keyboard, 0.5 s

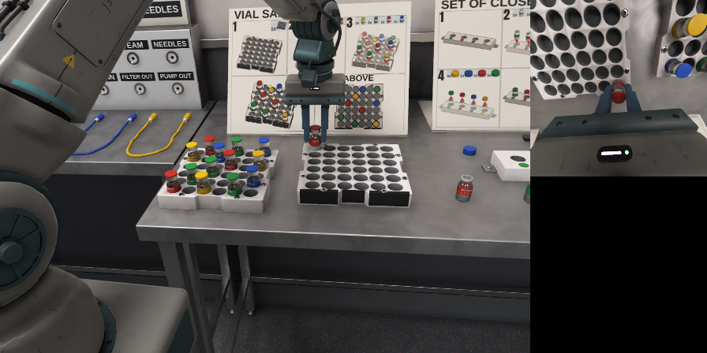R 79 367 763, 0 100 -1, -99 0 14, 22. Base. Camera 426, -3 51 86, 100 6 0

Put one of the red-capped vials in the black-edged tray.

> f11 w1 z18
